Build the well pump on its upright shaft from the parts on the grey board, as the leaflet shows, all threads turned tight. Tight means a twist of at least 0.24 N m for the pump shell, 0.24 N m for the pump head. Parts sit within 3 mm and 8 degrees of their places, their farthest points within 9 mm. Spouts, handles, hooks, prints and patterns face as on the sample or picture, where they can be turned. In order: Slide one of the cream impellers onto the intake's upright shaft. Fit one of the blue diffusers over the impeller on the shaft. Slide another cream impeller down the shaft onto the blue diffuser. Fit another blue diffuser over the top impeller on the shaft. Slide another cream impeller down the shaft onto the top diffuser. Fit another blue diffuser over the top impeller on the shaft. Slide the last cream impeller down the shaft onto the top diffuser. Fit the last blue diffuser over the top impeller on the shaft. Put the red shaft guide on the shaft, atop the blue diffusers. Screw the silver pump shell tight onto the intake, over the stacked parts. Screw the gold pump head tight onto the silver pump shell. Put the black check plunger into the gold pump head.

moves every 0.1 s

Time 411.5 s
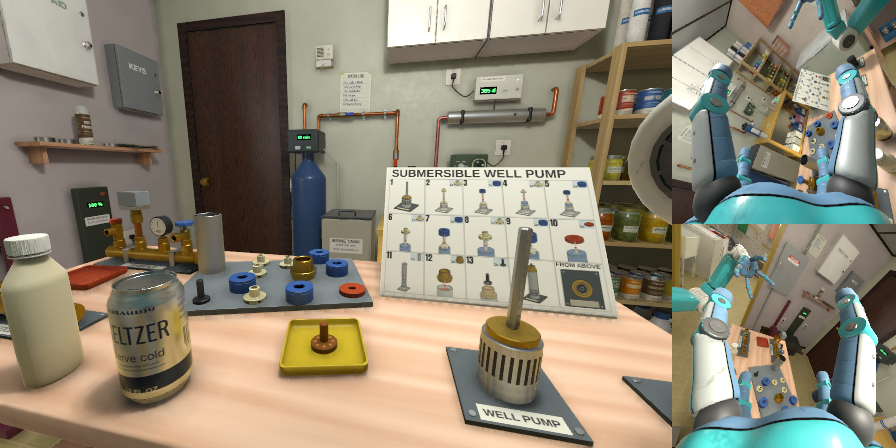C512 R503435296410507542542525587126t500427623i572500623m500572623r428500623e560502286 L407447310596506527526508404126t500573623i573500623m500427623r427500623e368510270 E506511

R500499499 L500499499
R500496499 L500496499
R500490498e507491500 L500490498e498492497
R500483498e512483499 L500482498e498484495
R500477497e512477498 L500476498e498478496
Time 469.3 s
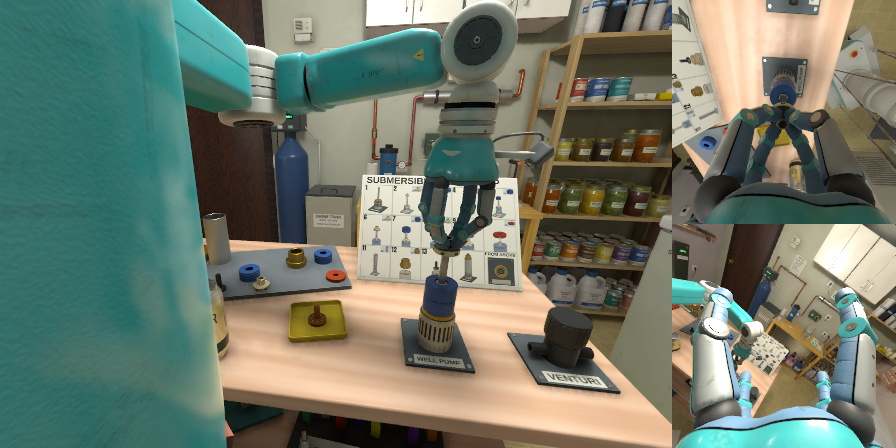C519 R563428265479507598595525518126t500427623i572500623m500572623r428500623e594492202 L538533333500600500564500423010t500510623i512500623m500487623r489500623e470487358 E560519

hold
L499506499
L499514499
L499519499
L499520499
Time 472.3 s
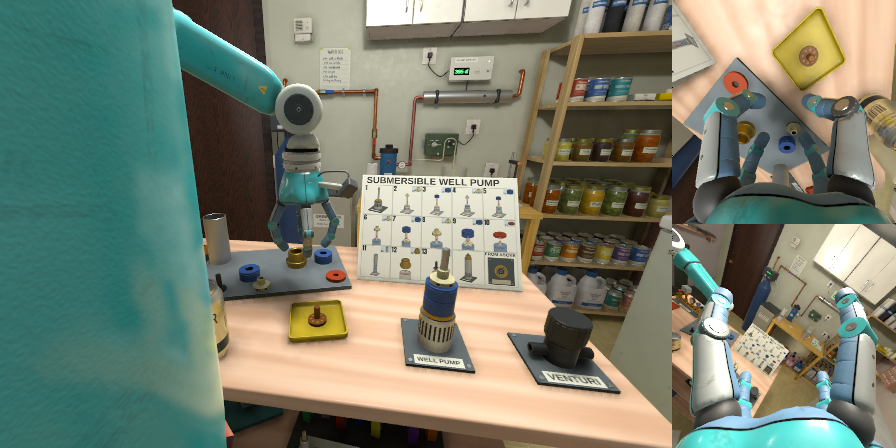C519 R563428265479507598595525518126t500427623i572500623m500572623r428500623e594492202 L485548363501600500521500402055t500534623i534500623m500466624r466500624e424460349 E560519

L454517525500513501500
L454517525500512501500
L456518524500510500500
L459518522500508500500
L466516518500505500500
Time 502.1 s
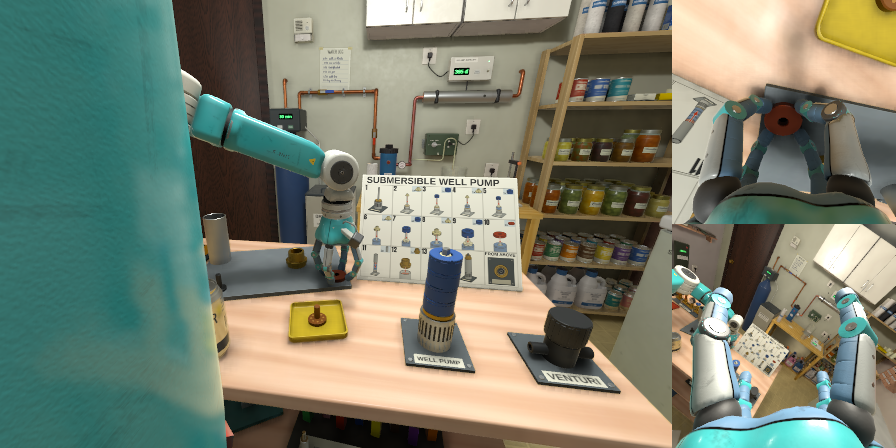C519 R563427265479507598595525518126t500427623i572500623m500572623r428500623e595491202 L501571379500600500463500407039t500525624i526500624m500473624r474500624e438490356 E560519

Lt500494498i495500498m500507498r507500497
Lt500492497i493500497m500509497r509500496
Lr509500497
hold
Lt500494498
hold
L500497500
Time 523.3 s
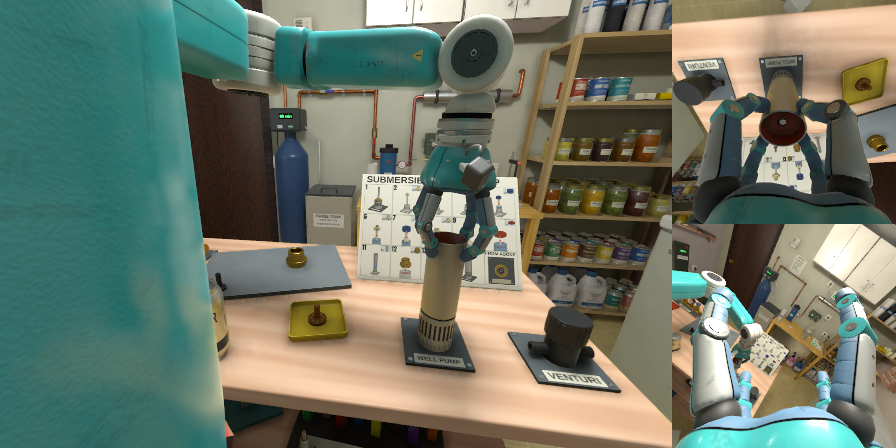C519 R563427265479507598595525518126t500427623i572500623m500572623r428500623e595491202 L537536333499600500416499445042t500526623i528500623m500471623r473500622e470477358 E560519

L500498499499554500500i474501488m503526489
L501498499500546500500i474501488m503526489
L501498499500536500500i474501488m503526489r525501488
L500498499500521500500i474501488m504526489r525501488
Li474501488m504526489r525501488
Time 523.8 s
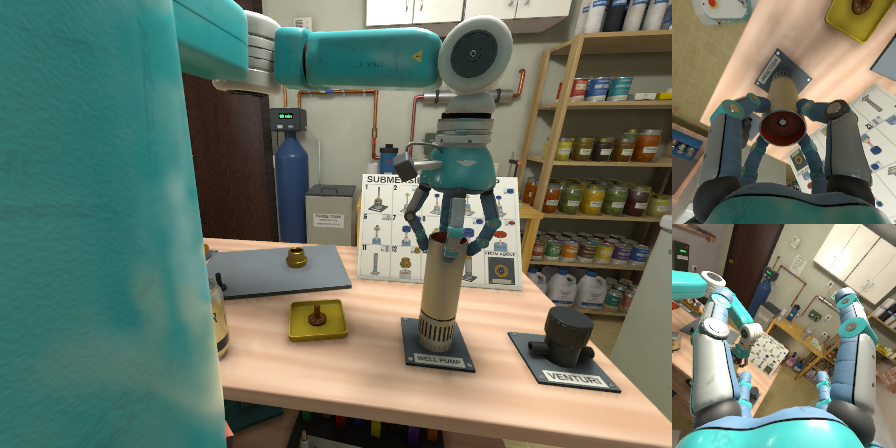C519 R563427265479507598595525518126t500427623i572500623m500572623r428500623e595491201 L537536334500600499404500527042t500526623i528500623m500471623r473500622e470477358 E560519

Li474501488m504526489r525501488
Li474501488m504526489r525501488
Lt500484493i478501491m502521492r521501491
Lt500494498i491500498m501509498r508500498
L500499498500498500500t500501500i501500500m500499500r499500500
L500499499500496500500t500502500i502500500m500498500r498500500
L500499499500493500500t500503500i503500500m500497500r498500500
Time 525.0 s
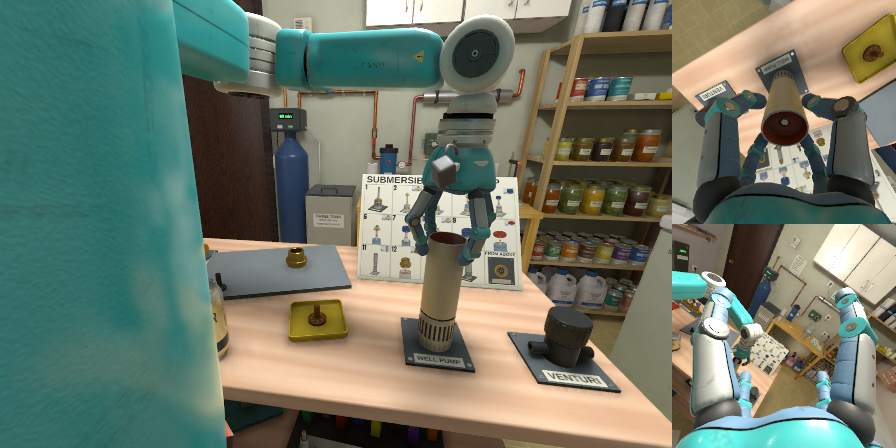C519 R563427265479507598595525518126t500427623i572500623m500572623r428500623e595491202 L538536333499600499405499468055t500534623i534500623m500466623r466500623e470477358 E560519

L499498500501445500500e500498500
L499498499501445499500
L500498500501445499500
L499499500501445500500
L499499500501445500500
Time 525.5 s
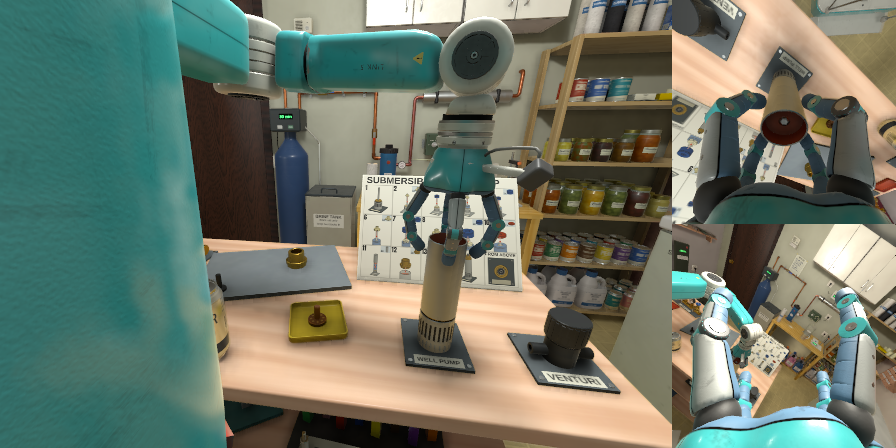C519 R563428265479507598595525518126t500427623i572500623m500572623r428500623e595492201 L538536333500600500471500404055t500534623i534500623m500466623r466500623e470478358 E560519

L500499499500445499500
L500498499500445499500e500498500
L499498500501445500500
L499498500501445500500
L499499499501445500500
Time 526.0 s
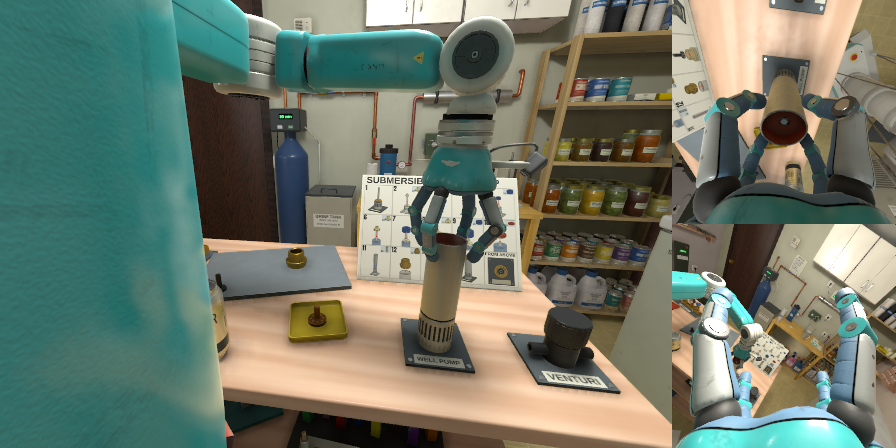C519 R563428265479507598595525518126t500427623i572500623m500572623r428500623e595492201 L537536333499600500568500427055t500534623i534500623m500466623r466500623e470478358 E560519

L499499499501445499500
L500499500501445499500
L499499500500445500500
L499499499500446500500e501497500
L499498499501445500500
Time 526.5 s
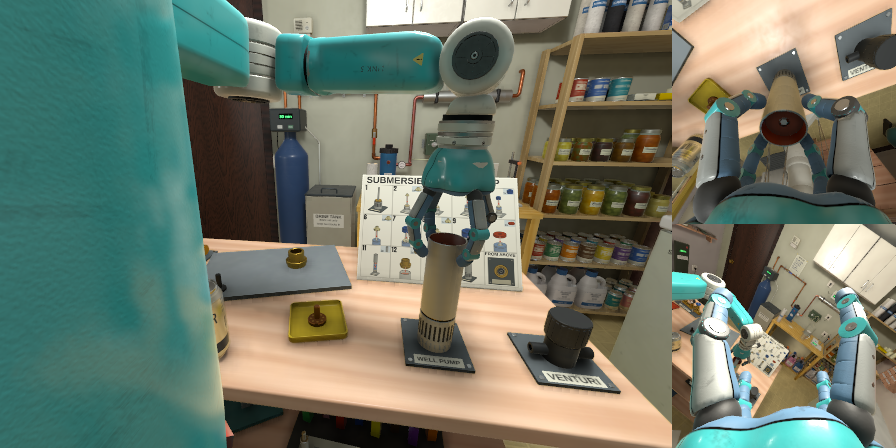C519 R563428265479507598595525518126t500427623i572500623m500572623r428500623e595491202 L537536333499600499595501532055t500534623i534500623m500466623r466500623e470478358 E560519

L499498500501445499500
L500498500501445499500
L500499500500445500500
L500499499500445500500
L499499499501446500500
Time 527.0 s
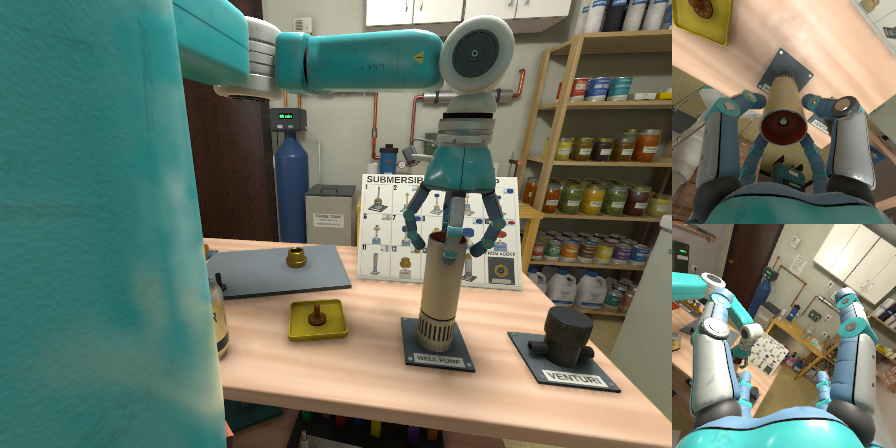C519 R563427265479507598595525518126t500427623i572500623m500572623r428500623e595491202 L538536333499600499520501598055t500534623i534500623m500466623r466500623e470479358 E560519

L499499500501446500500
L499499500501445500500
L499498500501446500500
L499498499500455499500
L499499499500466499500t500497500i496500500m500504500r503500500e499498500
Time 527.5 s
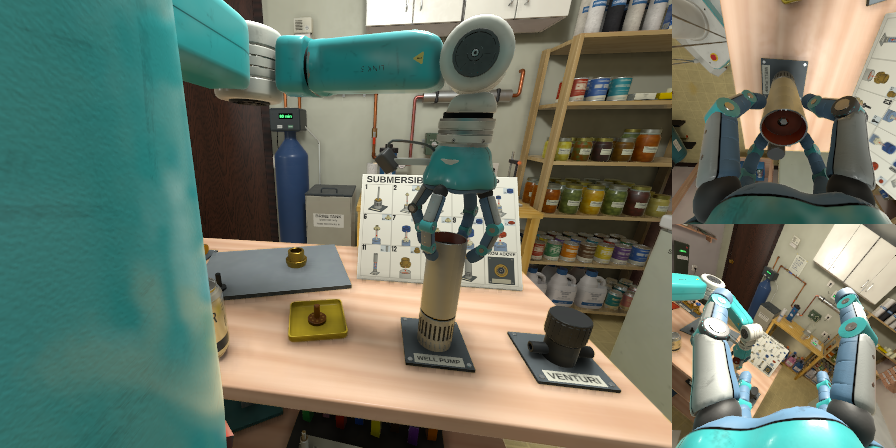C519 R563427265479507598595525518126t500427623i572500623m500572623r428500623e595491202 L537536333500600500430500571055t500534623i534500623m500466623r466500623e470480358 E560519

L499499500500481500500t500496500i495500500m500505500r505500500
Lt500496500i495500500m500505500r505500500
Lt500496500i495500500m500505500r505500500
Lt500496500i494500500m500506500r505500500
Lt500500501i499500500m500501500r501500500
Lt500494498i489500496m500511496r510500496
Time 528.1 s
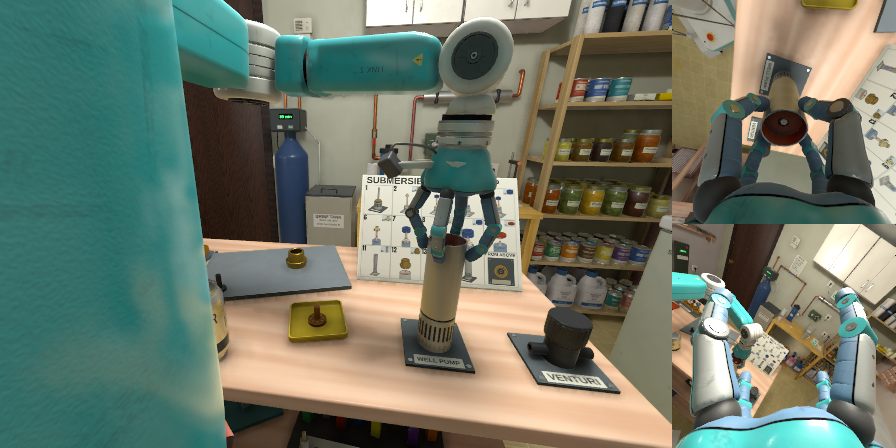C519 R563428265479507598595525518126t500427623i572500623m500572623r428500623e595492201 L537536333499600499419500558046t500530624i529500624m500471624r470500624e470479358 E560519

Lt500487495i480500491m500521491r520500492
Lt500481492i472500487m500528487r527500487
Li473500487
L499499500t500483493m500526488r526500488
Li474500488
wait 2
L500499500500514500500
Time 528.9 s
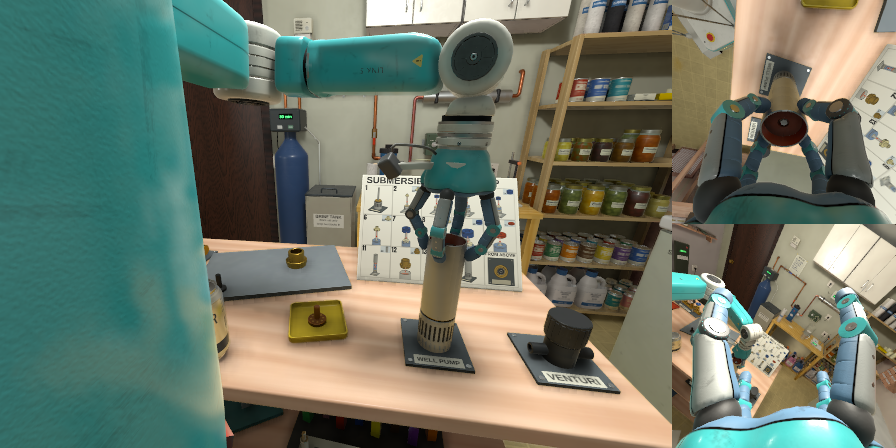C519 R563428265479507598595525518126t500427623i572500623m500572623r428500623e594492201 L537537333499600499419500558042t500528623i528500623m500472623r472500623e470480358 E560519

L500499500500529500500
L499499500500542500500
L499499500500551500500
L500499500500554500500
L500499500499554500500
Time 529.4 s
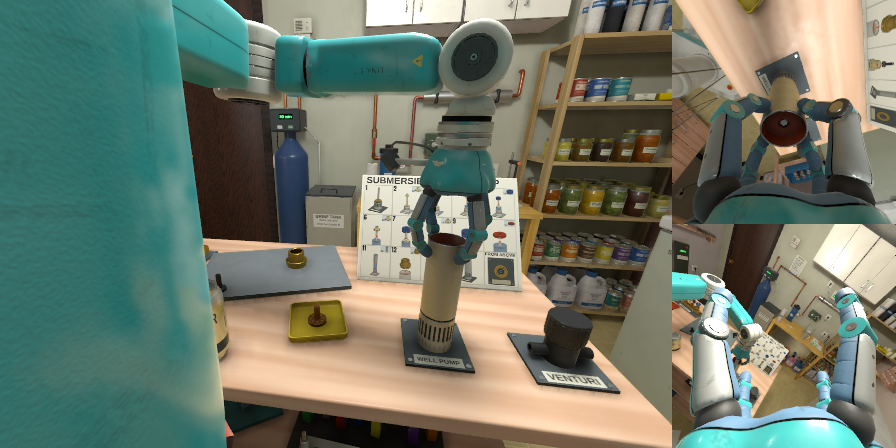C519 R563428265479507598595525518126t500427623i572500623m500572623r428500623e595492201 L537537333500600500476500597042t500528623i528500623m500472623r472500623e470479358 E560519

L499499500499555500500
L499499500500555500500
L500499500500555500500
L500499500499555501500
L499499500499555500500
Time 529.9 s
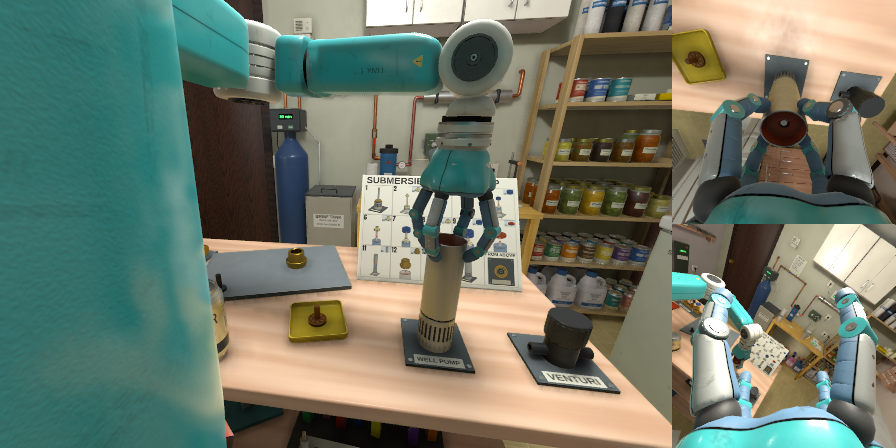C519 R563428265479507598595525518126t500427623i572500623m500572623r428500623e595492201 L537537333500600500571501570042t500528623i528500623m500472623r472500623e470479358 E560519

L499499500500555500500
L500499500500555500500e501497500
L500499500499555501500
L499499500499555500500
L499499500500555500500
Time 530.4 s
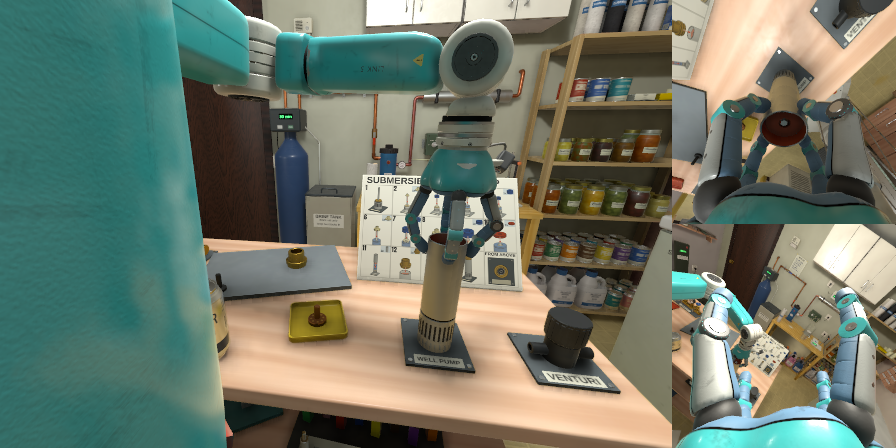C519 R563427265479507598595525518126t500427623i572500623m500572623r428500623e595491202 L538537333500600499593500463042t500528623i528500623m500472623r472500623e470478359 E560519

L499499500500555500500
L500499500500555501500
L500499500499555501500
L499499500499555501500
L499499500500554500500
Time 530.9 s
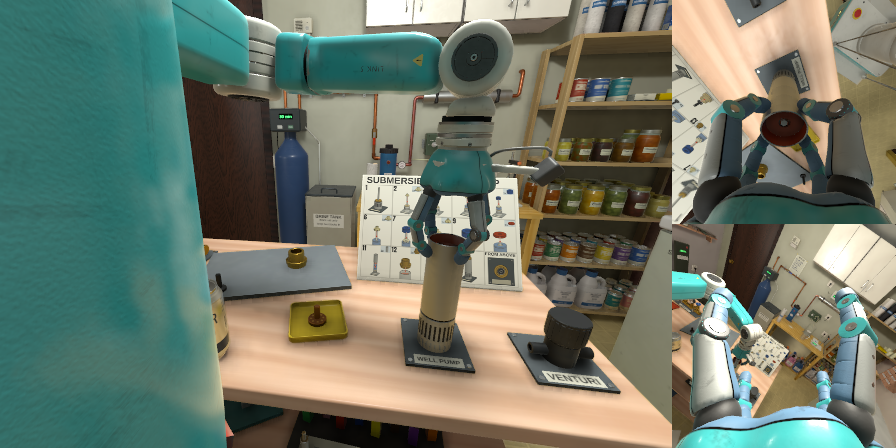C519 R563427265479507598595525518126t500427623i572500623m500572623r428500623e595491202 L537537333499600499515499401042t500528623i528500623m500472623r472500623e470478358 E560519

L499499500500555500500
L499499500500555501500e501497500
L500499500500555501500
L499499500499555500500
L499499500499555500500
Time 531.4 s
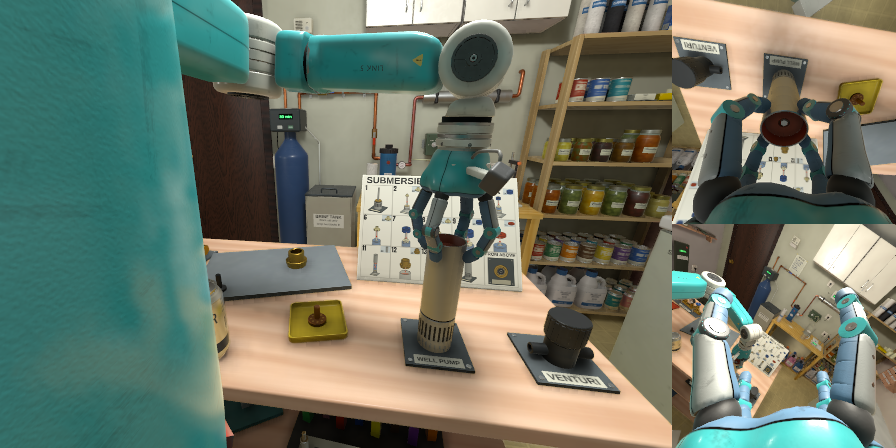C519 R563428265479507598595525518126t500427623i572500623m500572623r428500623e595492201 L537537333500600499422499438042t500528623i528500623m500472623r472500623e470478359 E560519

L500499500500555501500
L500499500500553501500
L499499500500546500500
L499499500500536500500
L499499500500520500500
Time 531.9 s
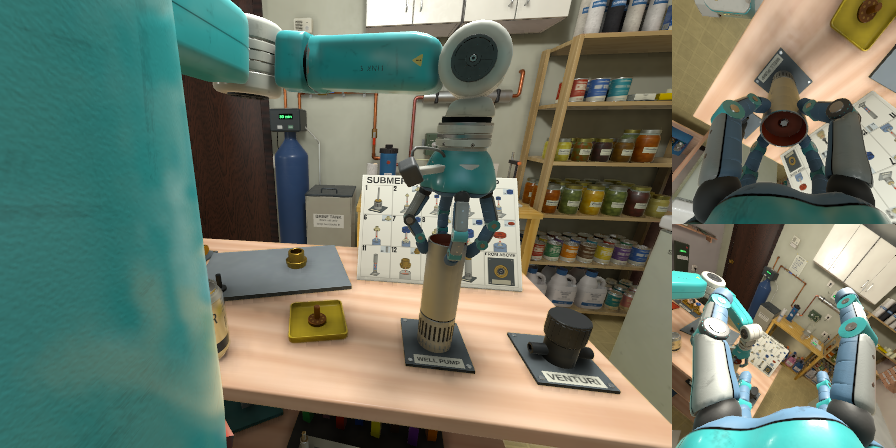C519 R563428265479507598595525518126t500427623i572500623m500572623r428500623e595492201 L537537333499600500403500522042t500528623i528500623m500472623r472500623e470478358 E560519

hold
hold
Lt500487495i480500492m500520492r519500493
L500499500500498500500t500496499i493500498m500507498r507500498
L500499500500496500500t500501500i501500500m500499500r499500500
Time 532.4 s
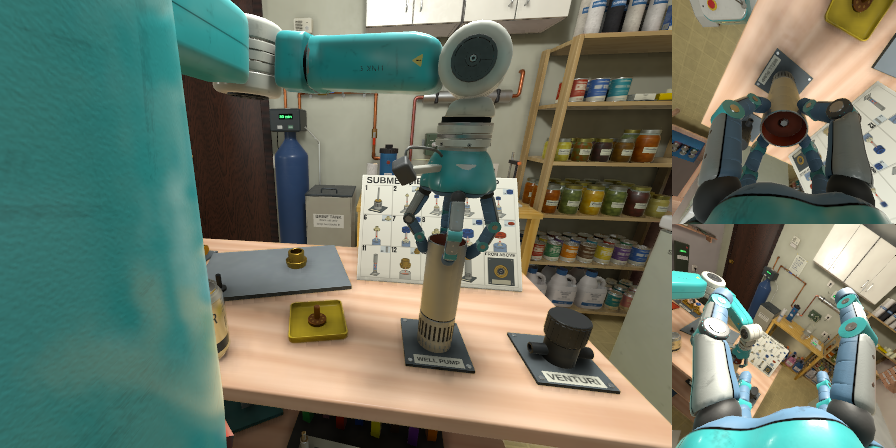C519 R563428265479507598595525518126t500427623i572500623m500572623r428500623e595492202 L537537333499600499404500527043t500528623i528500623m500472623r472500623e470478358 E560519

L499499500500493500500t500502500i502500500m500498500r498500500
L499499500500484500500t500503500i503500500m500497500r497500500
L499499500501473500500t500503500i503500500m500497500r497500500
L500499500501460500500e501498500
L500499499501451499500t500501500
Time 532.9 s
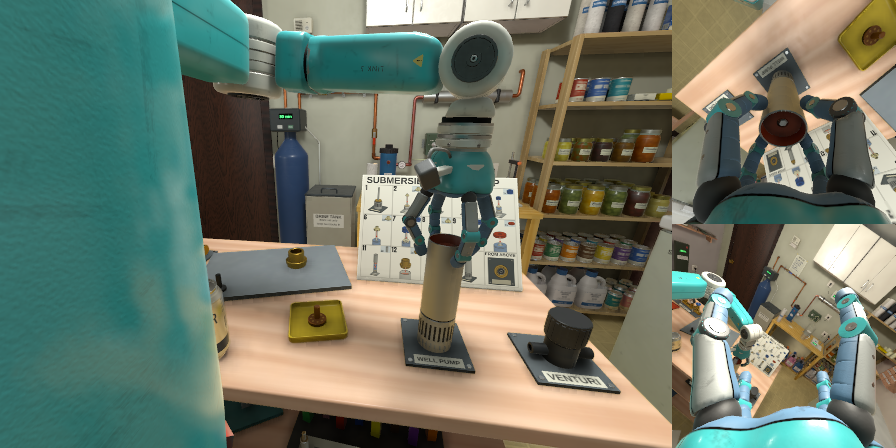C519 R563428265479507598595525518126t500427623i572500623m500572623r428500623e595492201 L537537334499600500401499485051t500532623i532500623m500468623r468500623e470477358 E560519

L499498499501447499500t500501500i501500500m500498500r499500500
L499498499500445499500i501500500r499500500
L499499500500445500500t500501500r499500500
L499499500500445500500i501500500r499500500
L500499499501445500500
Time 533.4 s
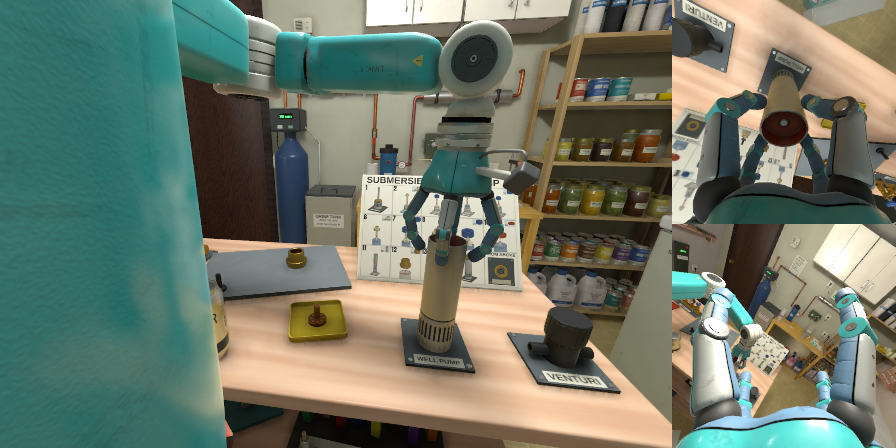C519 R563427265479507598595525518126t500427623i572500623m500572623r428500623e595491201 L537537334499600499462499407054t500533623i533500623m500466623r467500623e470478358 E560519

L500498499501445500500e501499500
L499498500501445499500
L499498500501445499500
L499499500500445499500
L500499499500445500500
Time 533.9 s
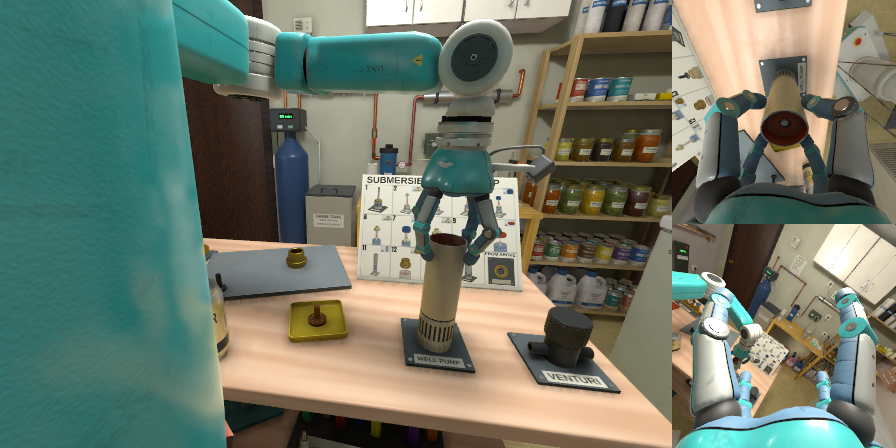C519 R563427265479507598595525518126t500427623i572500623m500572623r428500623e595491201 L537537333500600500553500415054t500534623i534500623m500466623r467500623e470478358 E560519

L499499499501445500500e501498500
L499499499501446500500
L499498500501446499500
L499499500501445500500
L500499500500445500500
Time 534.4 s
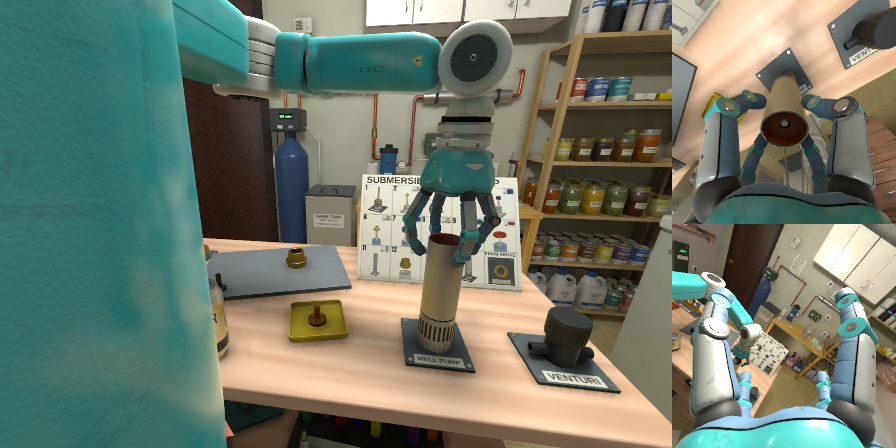C519 R563427265479507598595525518126t500427623i572500623m500572623r428500623e595491201 L537537334499600500599501513054t500534623i534500623m500466623r467500623e470478358 E560519

L500499499500445499500
L499499499501445500500
L499498500501445500500
L500498500501445500500e501498500
L499498500501445500500
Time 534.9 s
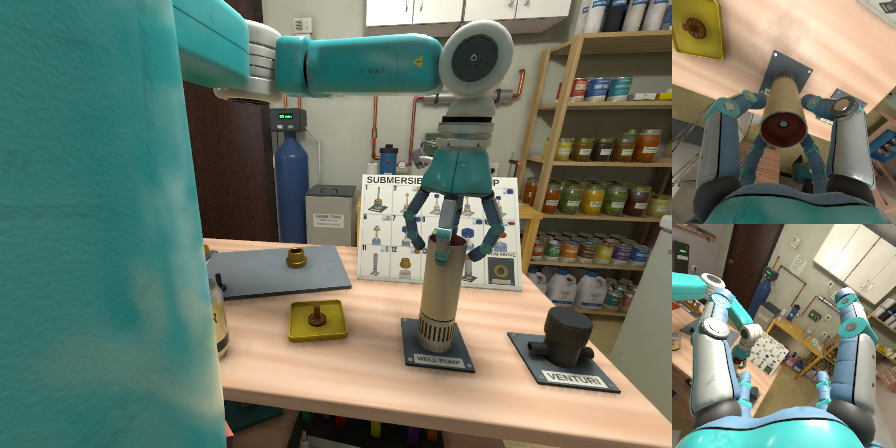C519 R563427265479507598595525518126t500427623i572500623m500572623r428500623e595491201 L538537334499600500547501588054t500534623i534500623m500466623r467500623e470479358 E560519

L499498499501445499500
L499499499500445499500
L499499500500445500500
L500499500501447500500
L500499499501456500500
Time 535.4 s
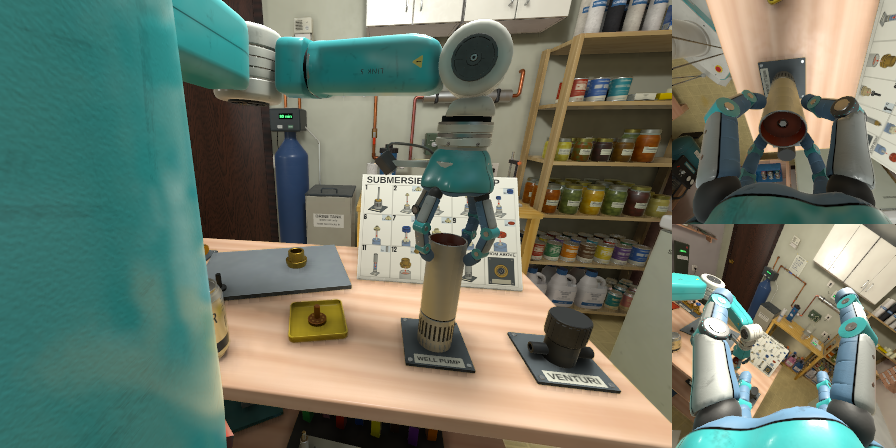C519 R563427265479507598595525518126t500427623i572500623m500572623r428500623e595491201 L537537334499600499448500585054t500534623i534500623m500466623r467500623e470480358 E560519

L499499499500468500500t500496500i496500500m500504500r504500500
L499499500500483500500i495500500m500505500r505500500
Lt500495500i495500500m500505500
Lt500496500i495500500m500505500r505500500
L499498499t500496500i499500500m500501500r505500500
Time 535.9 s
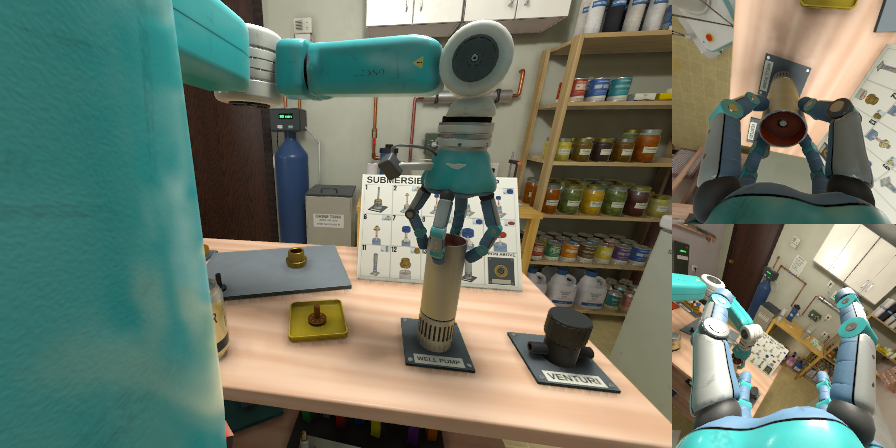C519 R563427265479507598595525518126t500427623i572500623m500572623r428500623e595491202 L537537334499600500419500558046t500529623i530500624m500470624r471500623e470480358 E560519

Lt500499500i497500499m500502499r501500500
Lt500493497i487500496m500513496r511500496
L499499499500502500500t500486494i478500491m500523491r521500491
L499499499500514500500t500481492i473500487m500528487r527500487
L499498500500528500500r526500488e501495500
L499498500499541500500i474500488m500526488
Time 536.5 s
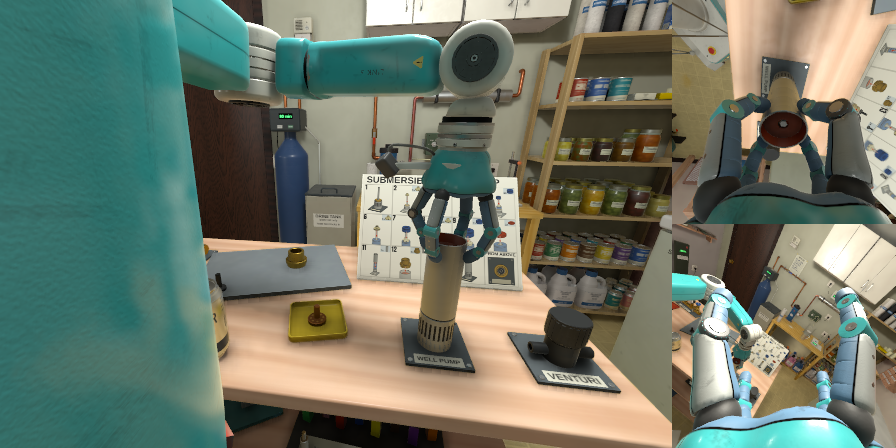C519 R563427265479507598595525518126t500427623i572500623m500572623r428500623e595491201 L537537333499600500434500575042t500527623i528500623m500472623r473500623e470480358 E560519

L499498500499550500500
L499498500500554500500
L499498499500555500500
L499498500499555500500
L499498500499555500500
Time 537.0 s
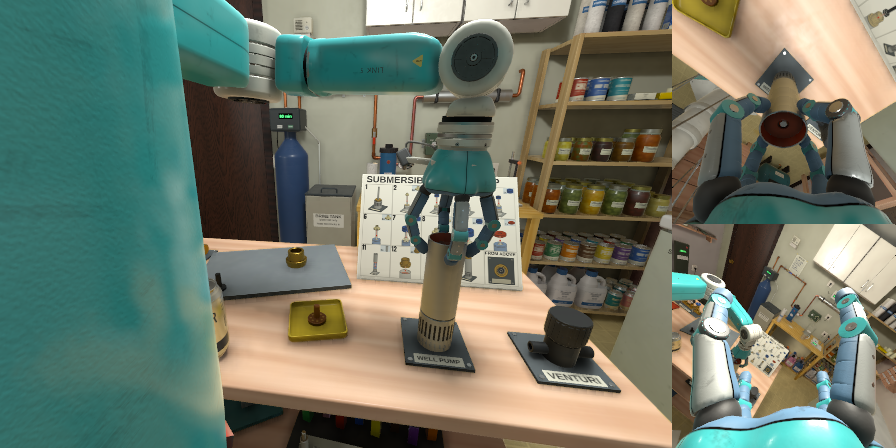C519 R563427265479507598595525518126t500427623i572500623m500572623r428500623e595491202 L537537333500600499527501596042t500527623i528500623m500472623r473500623e470479358 E560519

L499498500500555500500
L499498500500555500500
L499498500500555501500
L499498500499555501500
L499498500499555500500
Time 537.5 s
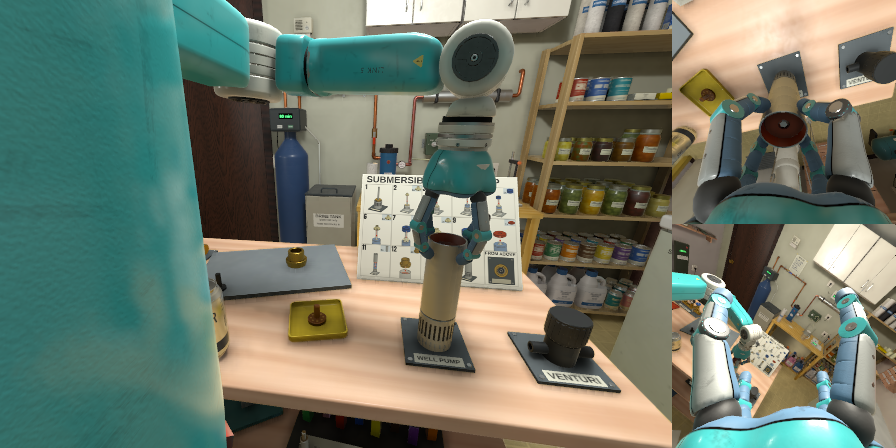C519 R563427265479507598595525518126t500427623i572500623m500572623r428500623e595491202 L538537333499600499597501524042t500527623i528500623m500472623r473500623e470479358 E560519

L499498500500555500500e500496500
L499498500500555500500
L499498501500555501500
L499498501500555501500
L499498501500555501500
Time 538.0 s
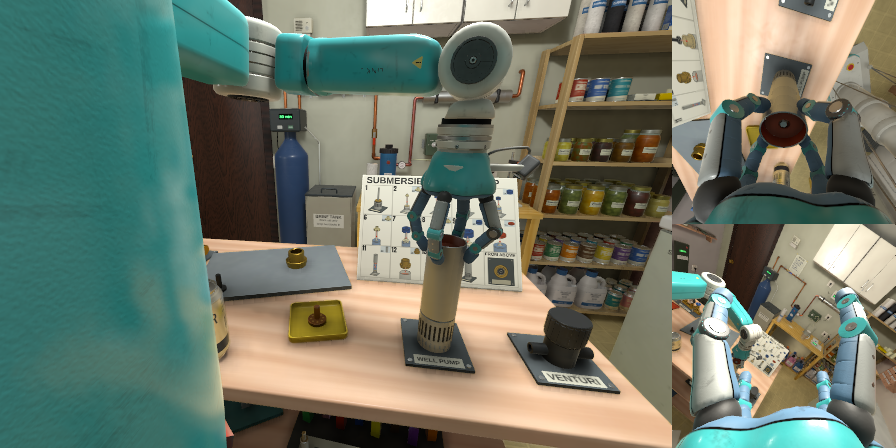C519 R563428265479507598595525518126t500427623i572500623m500572623r428500623e595492201 L537537333500600500577500436042t500527623i528500623m500472623r472500623e470478358 E560519

L499498501499555500500
L500498501499554500500
L500498500500555500500
L500498500500555500500
L500498500500555500500
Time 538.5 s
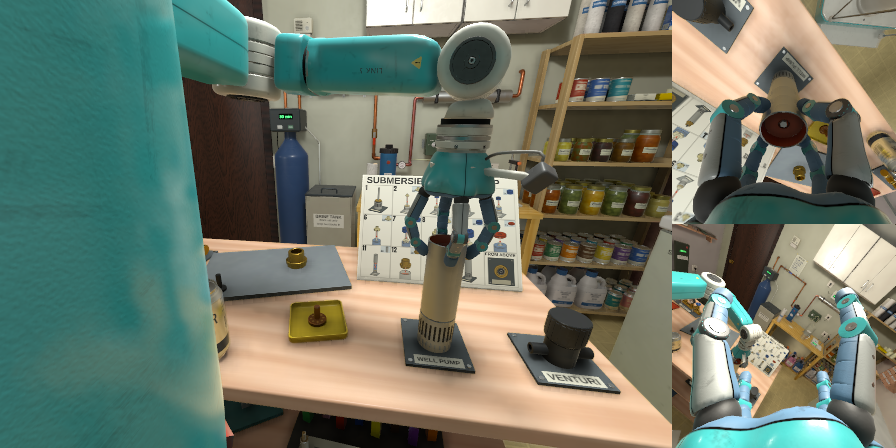C519 R563428265479507598595525518126t500427623i572500623m500572623r428500623e595492201 L537537333500600499483499401042t500527623i528500623m500472623r473500623e470478358 E560519

L500498500500555500500
L500498500500555500500
L500498500500555500500
L500498500500555500500e501497500
L500498500500553500500
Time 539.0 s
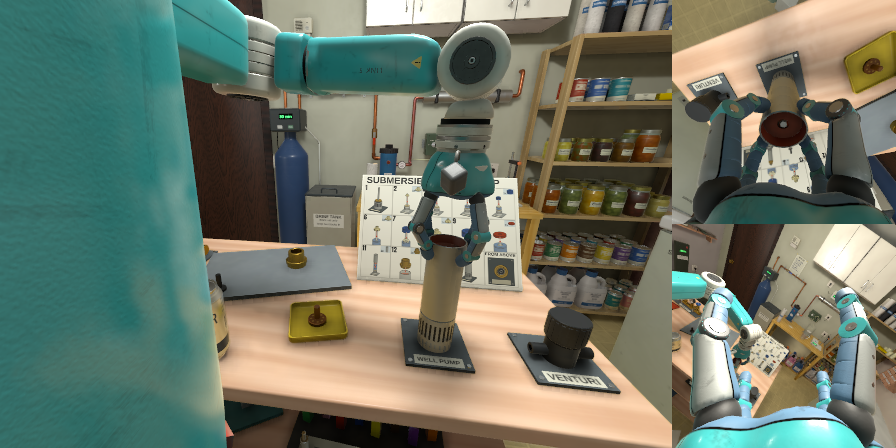C519 R563428265479507598595525518126t500427623i572500623m500572623r428500623e595492201 L537537333500600499406500465042t500527623i528500623m500472623r473500623e470478358 E560519

L500498500500546500500
L500498500500536500500
L500498500500520500500
hold
hold
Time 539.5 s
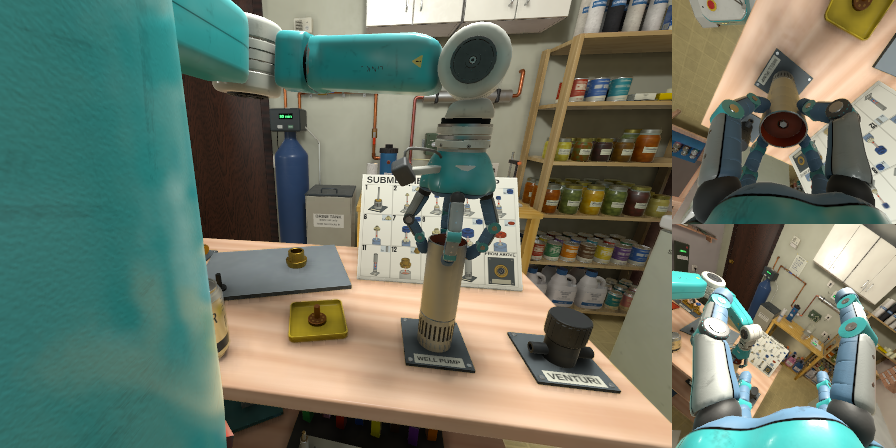C519 R563427265479507598595525518126t500427623i572500623m500572623r428500623e595491202 L537537334500600499404500528042t500527623i528500623m500472623r473500623e470477358 E560519

L500498499500499500500t500487495i480500493m499520492r520500492
L500498499500498500500t500495499i493500498m500507498r507500498
L500498500500496500500t500501500i501500500m500499500r499500500
L499498500500492500500t500502500i502500500m500498500r498500500
L499499499501483500500t500503500i503500500m500497500r497500500
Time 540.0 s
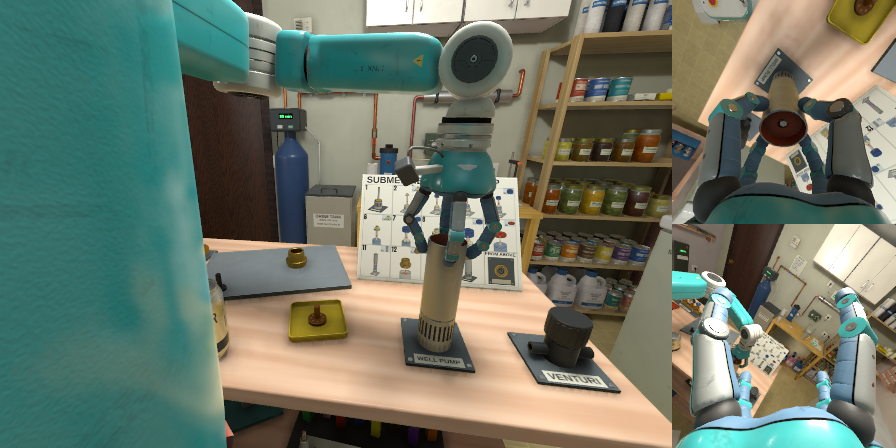C519 R563427265479507598595525518126t500427623i572500623m500572623r428500623e595491202 L537537334499600499402500522046t500530623i531500623m500470623r471500623e470477358 E560519

L499499499501472500500t500503500i503500500m500497500r497500500
L499499499500460500500
L499499500500450499500m500498500r497500500e499499500
L499499500501446499500t500501500
L499498500501445500500t500501500m500499500
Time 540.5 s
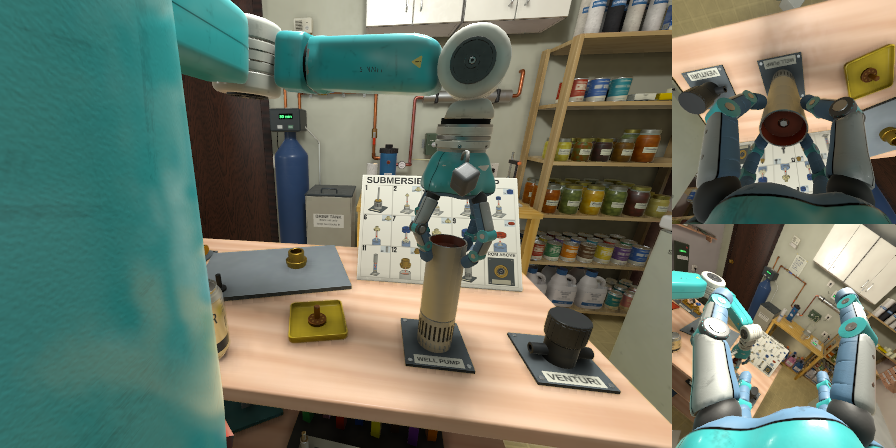C519 R563428265479507598595525518126t500427623i572500623m500572623r428500623e595491201 L537537334500600500411500455052t500533623i533500623m500467623r468500623e470478358 E560519

L500499499500445500500t500501500
L500499499500445500500
L499498500501445500500
L499498500501445500500e500499500
L499499499501446499500
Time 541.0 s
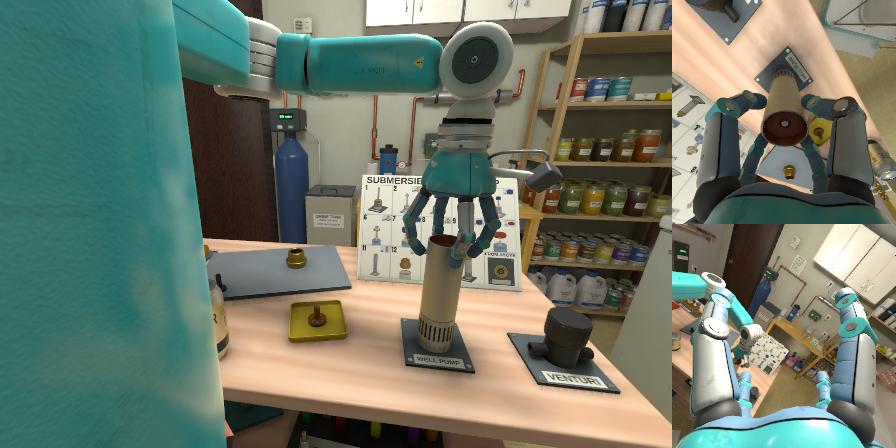C519 R563428265479507598595525518126t500427623i572500623m500572623r428500623e594492201 L538537334499600500505500400054t500534623i533500623m500466623r466500623e470478358 E560519

L499499499501445499500
L499499500500445500500
L499498500500445500500
L499498499501445500500e501498500
L499499499501445500500
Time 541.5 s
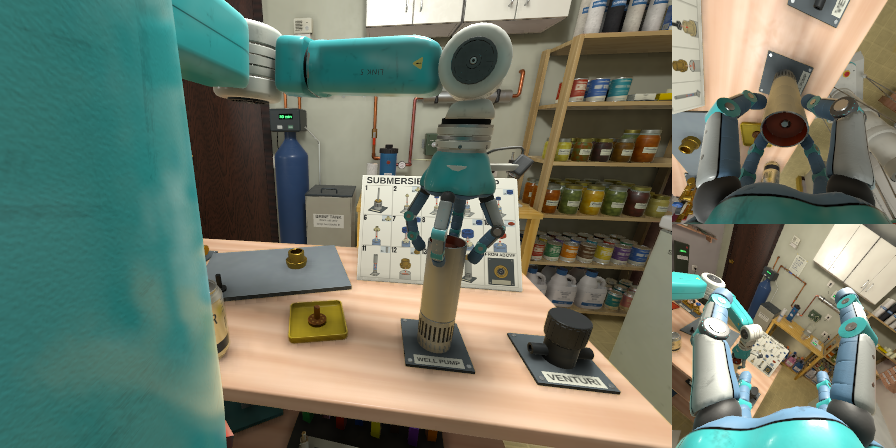C519 R563428265479507598595525518126t500427623i572500623m500572623r428500623e594492201 L537537333499600499589500454054t500534623i533500623m500466623r466500623e470479358 E560519

L500499500501445499500
L500498500501447499500
L499498499501456500500
L499499499500467500500t500496500i495500500m500504500r504500500
L499499500500482500500t500495500m500505500r505500500
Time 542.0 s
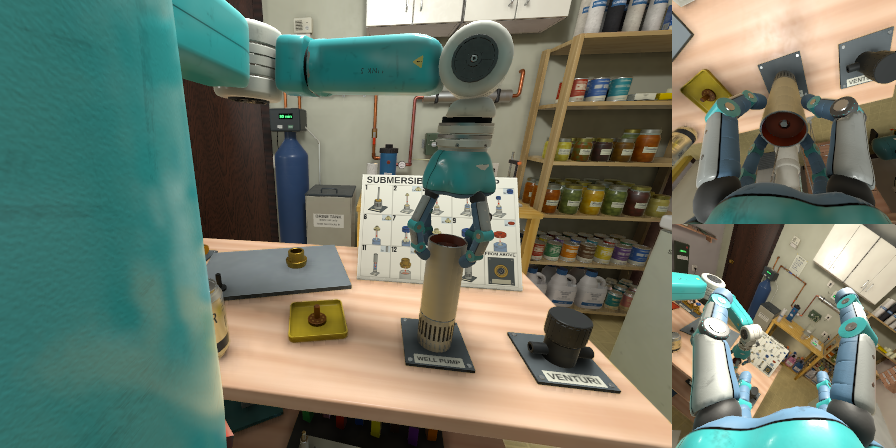C519 R563427265479507598595525518126t500427623i572500623m500572623r428500623e595491202 L538537333500600500592501539053t500533623i533500623m500467623r467500623e470479358 E560519

L499499500500494500500t500495500i495500500m500505500r505500500
Lt500495500i495500500m500505500r505500500
Lt500499500i495500500m500501500r500500499
Lt500495498i493500498m500507498r507500498
Lt500488495i483500493m500517493r517500493
L500499499500503500500t500482492i475500488m500526488r526500489
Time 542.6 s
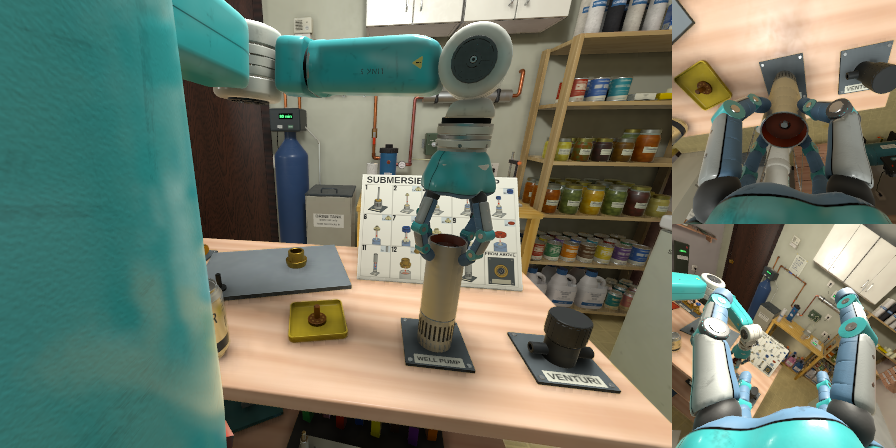C519 R563427265479507598595525518126t500427623i572500623m500572623r428500623e595491201 L537537334499600500590501543043t500528623i527500623m500472623r471500623e470479358 E560519

L500498499500516500500t500481492i474500487m500527487r527500488
L499498499500530500500
L499498499500543500500
L499498500499551500500m500526489
L499498500499554500500r525500489e500496500
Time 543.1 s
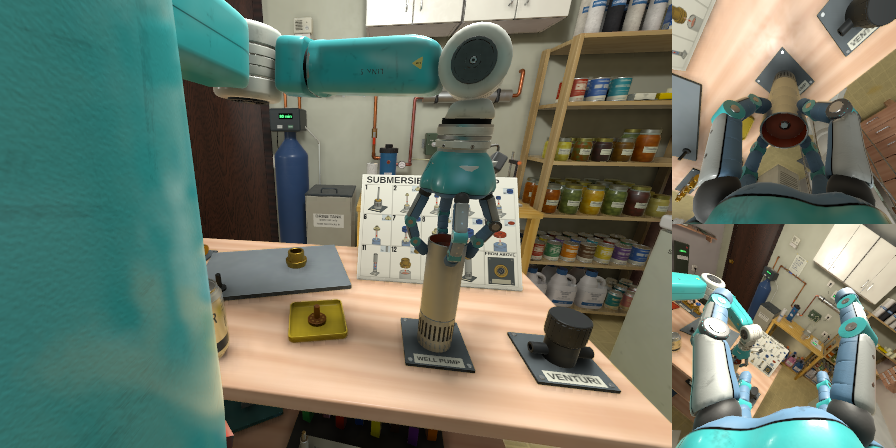C519 R563427265479507598595525518126t500427623i572500623m500572623r428500623e594491201 L537537333500600499596500473042t500527623i527500623m500472623r472500622e470479358 E560519

L499498500500555500500
L499498500500555500500
L499498500499553501500
L499498500499547501500
L499498500500539500500
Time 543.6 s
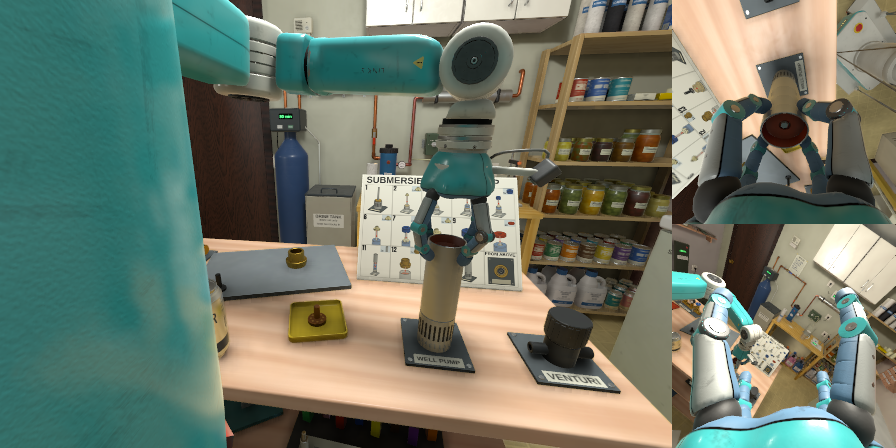C519 R563427265479507598595525518126t500427623i572500623m500572623r428500623e594491201 L538537333499600499539500408042t500528623i527500623m500472623r471500622e470478358 E560519

L499498500500529500500
L499498500500521500500
L499498500500517500500
L499498500500516500500
L499498500500517500500
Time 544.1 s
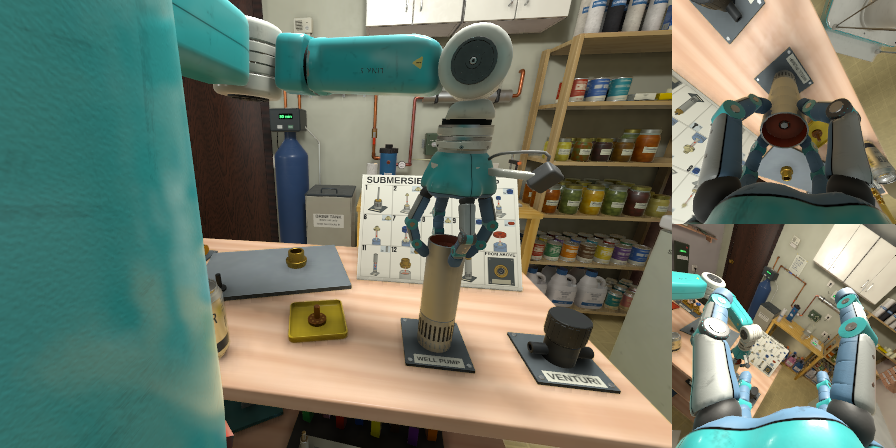C519 R563427265479507598595525518126t500427623i572500623m500572623r428500623e594491201 L538537333500600500498500400042t500528623i527500623m500472623r472500622e470478358 E560519

L499498500500517500500
L499498500500516501500
L499498500500516501500
L499498501499517500500
L499498501499517500500
